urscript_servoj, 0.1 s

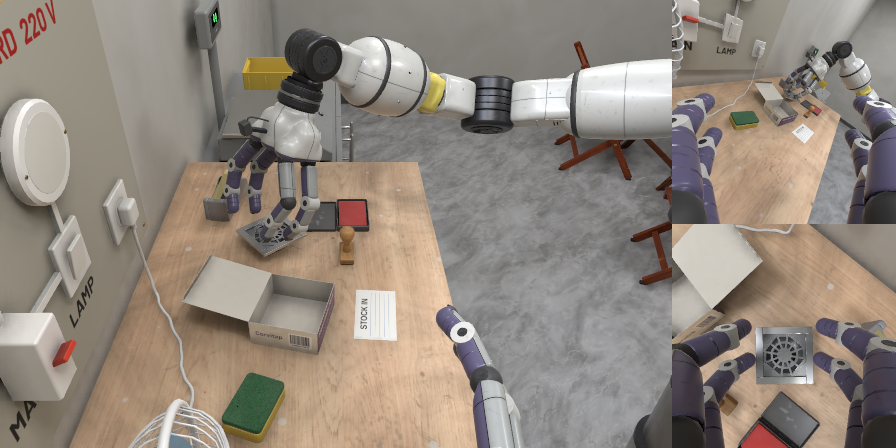R joints 74 7 -52 68 64 -90 80, 898 37 85, 21 37 -91, 87 -50 0, 95, tips 29 -61 234, 29 60 234, -29 61 234, -29 -61 234. L joints -27 45 53 135 112 -57 82, 516 501 236, 73 -66 -15, -56 -72 42, 202, tips 29 117 235, 29 -117 234, -29 -117 234, -29 117 234. Torso joints 588. Camera 438 858 749, 27 -76 -59, -94 -34 0
servoj([1.2934, 0.1285, -0.9093, 1.1953, 1.1198, -1.5785, 1.3900]) # right
rq_move(134) # right
set_thumb([0.029, -0.061, 0.234]) # right
set_index([0.029, 0.060, 0.234]) # right
set_middle([-0.029, 0.061, 0.234]) # right
set_ring([-0.029, -0.061, 0.234]) # right
servoj([-0.4686, 0.7829, 0.9246, 2.3533, 1.9486, -0.9917, 1.4353]) # left
rq_move(0) # left
set_thumb([0.029, 0.117, 0.235]) # left
set_index([0.029, -0.117, 0.234]) # left
set_middle([-0.029, -0.117, 0.234]) # left
set_ring([-0.029, 0.117, 0.234]) # left
set_torso([0.588])

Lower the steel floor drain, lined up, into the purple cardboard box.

servoj([1.2860, 0.1300, -0.9110, 1.1978, 1.1158, -1.5729, 1.3886]) # right
set_thumb([0.029, -0.061, 0.235]) # right
set_index([0.029, 0.061, 0.234]) # right
